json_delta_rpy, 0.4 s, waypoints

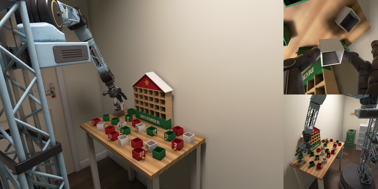R 756 298 115, 32 -12 -94, 86 44 24, 47, tips 0 -37 176, 30 103 173, 0 33 178, -30 100 174. Camera -294 -697 562, 78 57 -25, 57 -82 -7

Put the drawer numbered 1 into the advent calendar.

{"arm": {"position": {"x": -8.2, "y": 13.3, "z": 1.6}, "rotation": {"roll": -0.4, "pitch": 0.1, "yaw": -34.8}, "grip": 0.21, "thumb": {"thumb_x": 0.0, "thumb_y": 5.1, "thumb_z": -0.6}, "index": {"index_x": 0.0, "index_y": -5.1, "index_z": 2.1}, "middle": {"middle_x": 0.0, "middle_y": -8.7, "middle_z": -1.9}, "ring": {"ring_x": 0.0, "ring_y": -2.4, "ring_z": 1.3}}}
